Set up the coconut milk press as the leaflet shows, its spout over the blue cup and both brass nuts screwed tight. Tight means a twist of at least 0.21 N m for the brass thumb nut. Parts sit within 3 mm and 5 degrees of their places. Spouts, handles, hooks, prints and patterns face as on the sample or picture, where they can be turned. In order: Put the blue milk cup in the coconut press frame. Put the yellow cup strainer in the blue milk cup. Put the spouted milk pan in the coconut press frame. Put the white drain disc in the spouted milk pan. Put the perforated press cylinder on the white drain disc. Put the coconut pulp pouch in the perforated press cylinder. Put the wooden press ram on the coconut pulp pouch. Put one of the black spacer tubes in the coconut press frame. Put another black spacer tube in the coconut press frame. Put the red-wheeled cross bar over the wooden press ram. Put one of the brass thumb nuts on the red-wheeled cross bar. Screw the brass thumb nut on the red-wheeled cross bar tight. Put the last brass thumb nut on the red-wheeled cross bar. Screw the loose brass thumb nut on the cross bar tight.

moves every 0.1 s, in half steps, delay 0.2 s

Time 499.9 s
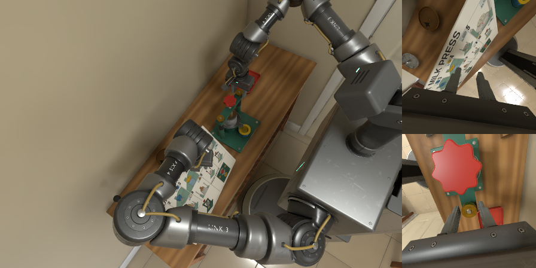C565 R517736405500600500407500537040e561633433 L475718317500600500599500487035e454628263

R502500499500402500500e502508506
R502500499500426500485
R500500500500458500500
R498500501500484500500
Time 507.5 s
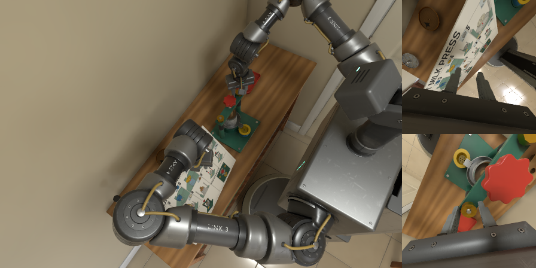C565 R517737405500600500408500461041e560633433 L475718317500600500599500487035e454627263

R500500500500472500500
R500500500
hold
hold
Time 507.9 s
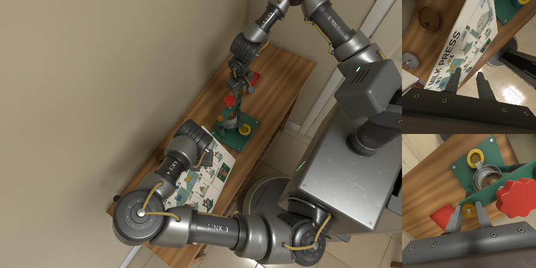C565 R517737405500600500421500439030e560632433 L475718317500600500599500487035e454627263

R500500500500500500494
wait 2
R500500500500532500500
R500500500500566500500
R500500500500596500500e501508504
R500500500500610500500
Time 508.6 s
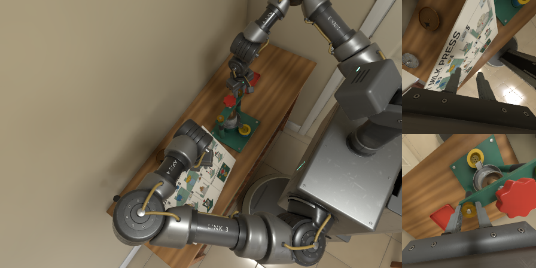C565 R517737405500600500413500450030e561633433 L475718317500600500599500487035e454627263

R500500500500620500500
R500500500500622500500
R500500500498622501500e504512507
R500500500498622501500
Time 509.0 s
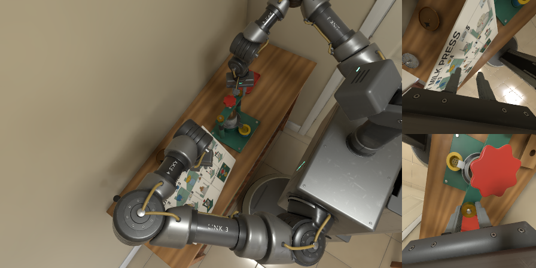C565 R517737405500600501402500522030e561636435 L475718317500600500599500487035e454627263

R500500500500620500500
R500500500500622500500
R500500500500620500500
R500500500500622500500e502512506
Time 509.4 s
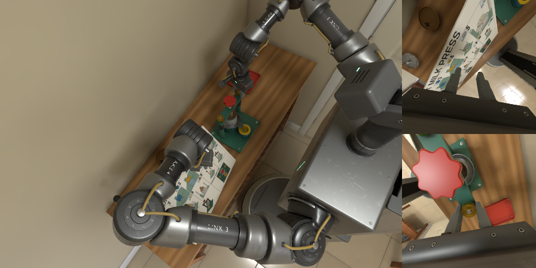C565 R517737405500600500450500587030e561638436 L475718317500600500599500487035e454627263

R500500500500622500500
R502500499500622500500
R502500499500622500500
R502500499500622500500e501510504
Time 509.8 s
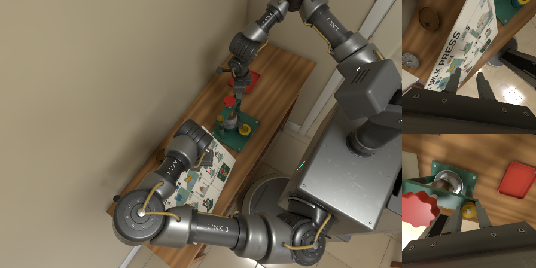C565 R517737405500600500530500596030e562641437 L475718317500600500599500487035e454627263

R502500499500620500500
R502500499500622500500
R500500500500622500500
R500500500500622500500e502490499
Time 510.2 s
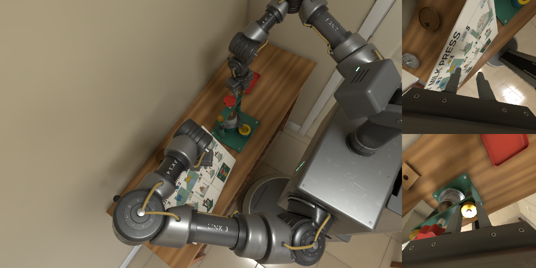C565 R517737405500600500590500544029e562644438 L475718317500600500599500487035e454627263

R500500500500620500500
R500500500500622500500e502492499
R500500500500622500500
R500500500500622500500e497506500
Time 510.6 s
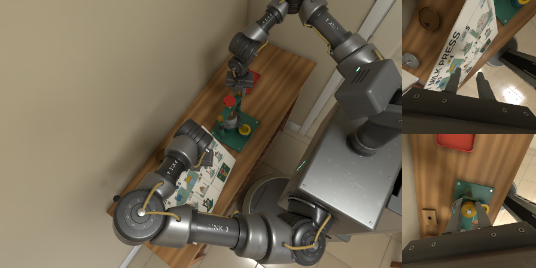C565 R517737405500600500593500463029e562644438 L475718317500600500599500487035e454628263

R500500500500620500500e496494495
R500500500500618500500
R500500500500606500500e500500500
R500500500500588500500
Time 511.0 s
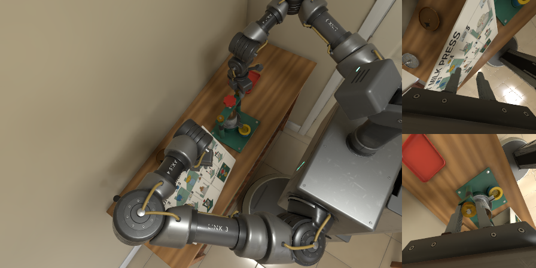C565 R517737405500600500536500407029e562644438 L475718317500600500599500487035e454627263

R500500500500554500500
R500500500500524500500
hold
hold
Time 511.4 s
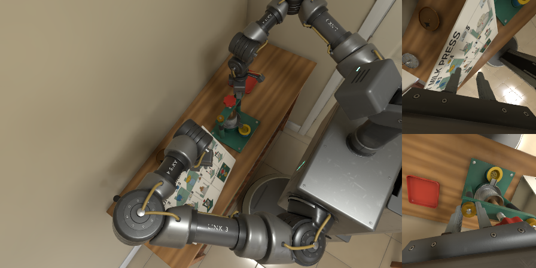C565 R517737405500600500486500401029e562645439 L475718317500600500599500487035e454627263

R500500500500498500511
R500500500500490500500
R500500500500462500500
R502500499500432500500
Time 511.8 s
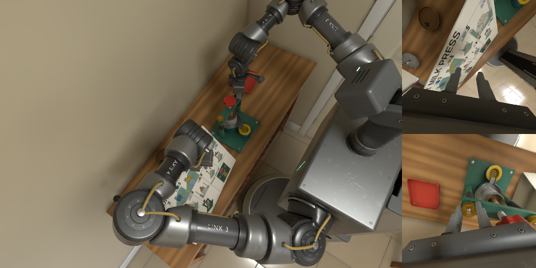C565 R517737405500600500486500401039e562645439 L475718317500600500599500487035e454627263

R502498499500406500500e498488494
R502498499500390500500
R500500500500382500500e500480494
R500500500500378500500
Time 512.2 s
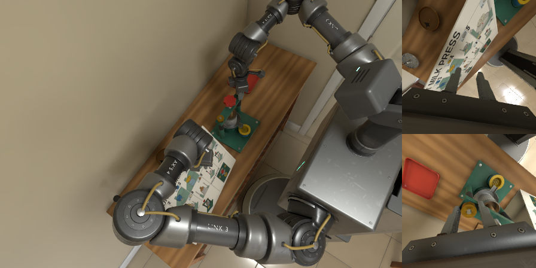C565 R517737405500600500534500406040e562643438 L475718317500600500599500487035e454627263

R500500500500378500500
R500498500500380500500
R500500500500380500500e496486493
R500500500500378500500
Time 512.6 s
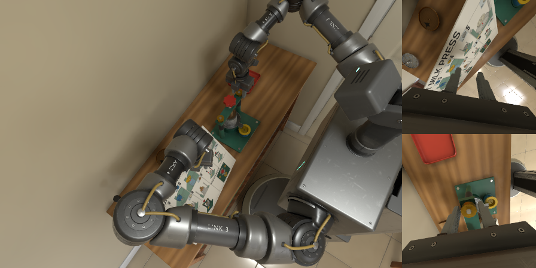C565 R517737405500600500592500461040e562640437 L475718317500600500599500487035e454627263

R500500500500378500500e498482491
R500500500500378500500
R500498500500378500500
R502500499500378500500e498480491
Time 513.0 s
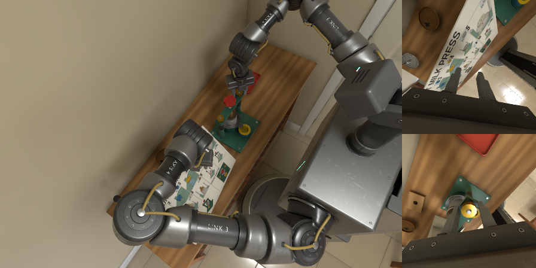C565 R517737405500600500591500541040e561637435 L475718317500600500599500487035e454628263

R500500500500380500500
R500500500500380500500
R500500500500380500500
R500498500498380501500
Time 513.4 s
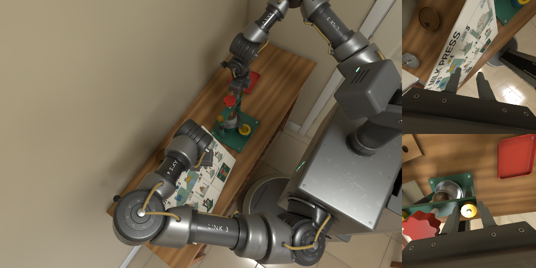C565 R517737405500600500541500591040e560635434 L475718317500600500599500487035e454627263

R500498500500392500500e503502503
R501500502500410500485
R500500500500442500500
R500500500500472500500
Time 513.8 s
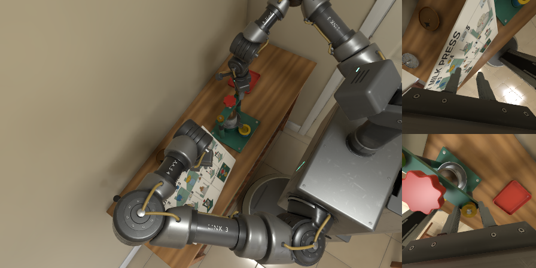C565 R517737405500600500457500590040e561634433 L475718317500600500599500487035e454628263

R500500500500492500500
R500500500
hold
R500500500500500500494
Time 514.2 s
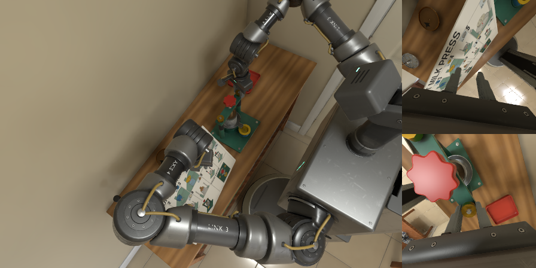C565 R517737405500600500441500580030e561634433 L475718317500600500599500487035e454628263

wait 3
R500500500500532500500
R500500500500566500500
R500500500500596500500
R500500500500612500500e502514509
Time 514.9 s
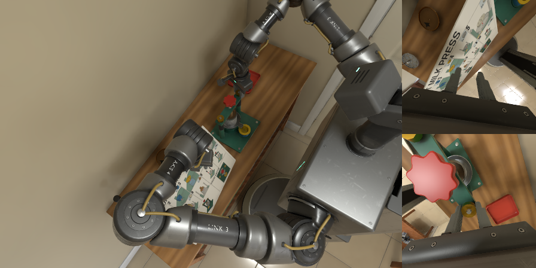C565 R517737405500600500451500587029e561635434 L475718317500600500599500487035e454628263

R500500500500620500500
R500500500500620500500
R500500500500620500500e502512506
R500500500500620500500
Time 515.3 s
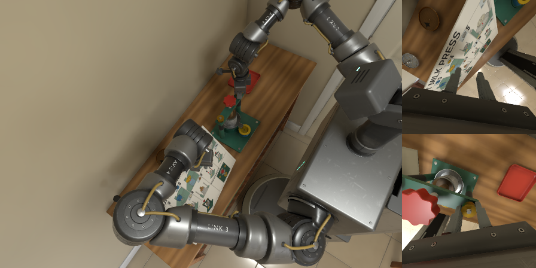C565 R517737405500600500524500597029e561638436 L475718317500600500599500487035e454627263

R500500500500620500500
R500500500500620500500e502514506
R500500500500620500500
R500500500500620500500
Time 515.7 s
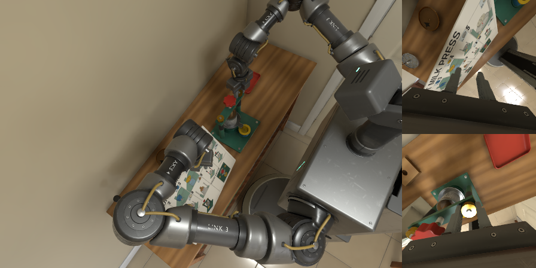C565 R517737405500600500587500549029e562640437 L475718317500600500599500487035e454627263

R500500500500622500500e501512504
R500500500500618500500
R500500500500602500500
R500500500500582500500
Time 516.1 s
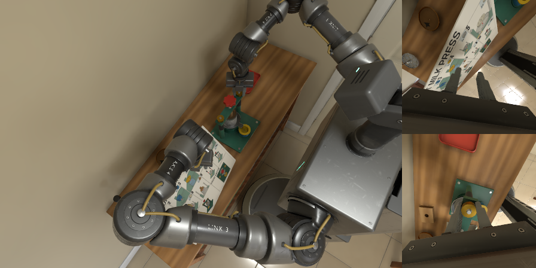C565 R517737405500600500595500470029e562643438 L475718317500600500599500487035e454628263

R500500500500568500500
R500500500500562500500
R500500500500560500500e500498500
R500500500500560500500e499486496
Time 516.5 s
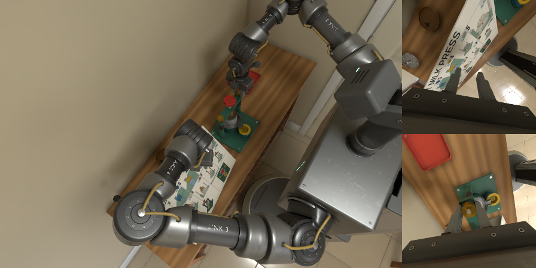C565 R517737405500600500565500424029e562645439 L475718317500600500599500487035e454628263

R500500500500560500500e496482493
R500500500500494500500e500502500
hold
hold
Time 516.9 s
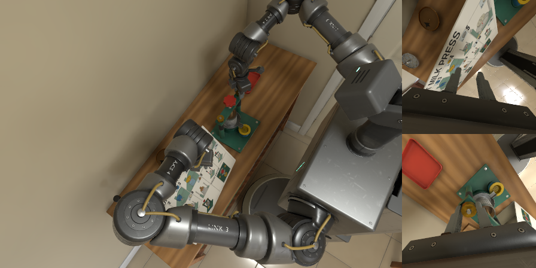C565 R517737405500600500534500406031e562643438 L475718317500600500599500487035e454627263

hold
hold
R500500500500506500500
R500500500502510499500
R500500500502510499500
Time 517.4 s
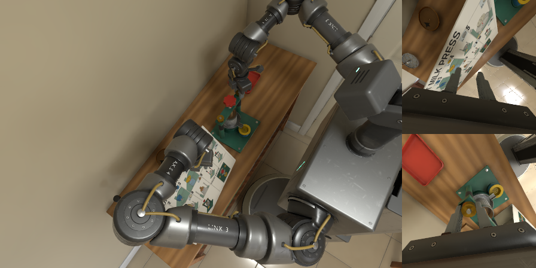C565 R517737405500600500547500412029e562644439 L475718317500600500599500487035e454628263

hold
hold
R500500500500504500511
hold
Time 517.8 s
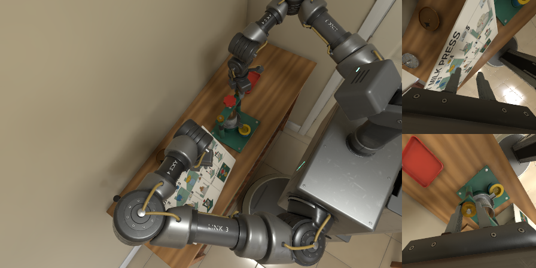C565 R517737405500600500545500411029e562644438 L475718317500600500599500487035e454628263

hold
hold
R500498500
R502486499
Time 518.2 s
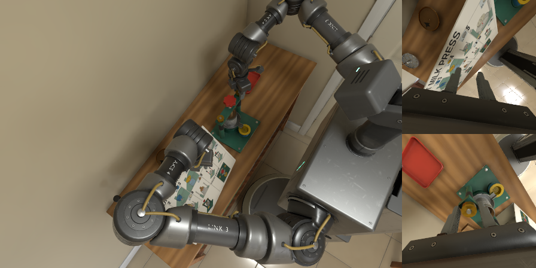C565 R517737405500600500543500410040e562645438 L475718317500600500599500487035e454628263

R503472500e506470495
R510450505e519446494
R520434514e536436499
R539430527
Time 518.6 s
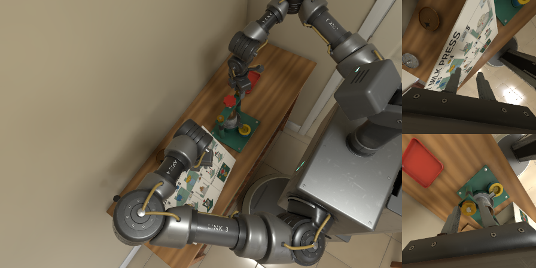C565 R517734405500600500543500410040e563639438 L475718317500600500599500487035e454627263

R555438534
R558454535
R551468530
R537480519e543482511
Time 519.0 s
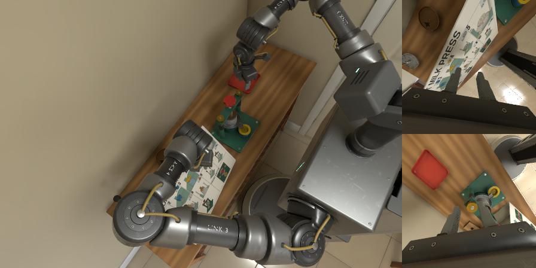C565 R524722409500600500543500410040e572632440 L475718316500600500599500487035e454628263

R522488510e528478502
R510494502
hold
hold
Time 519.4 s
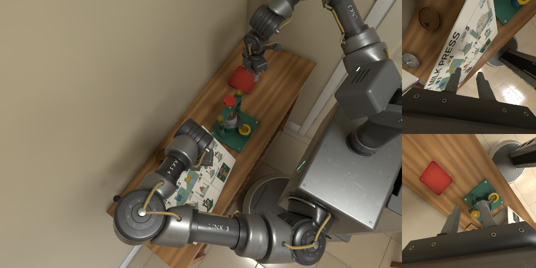C565 R532717414500600500543500410040e582627442 L475718317500600500599500487035e454627263

hold
hold
R500500500
hold
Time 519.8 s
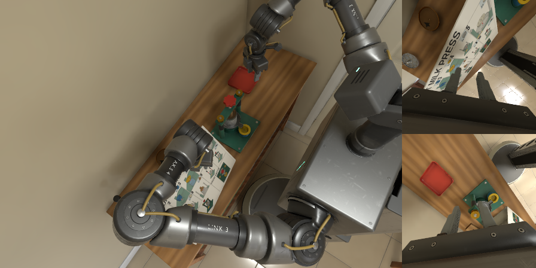C565 R532717414500600500543500410040e582627442 L475718317500600500599500487035e454627263

hold
hold
hold
hold
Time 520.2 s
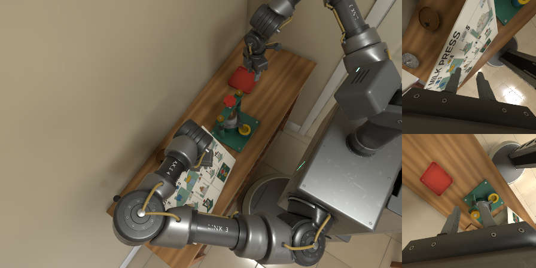C565 R532717414500600500543500410040e582627442 L475718317500600500599500487035e454627263

hold
hold
hold
hold
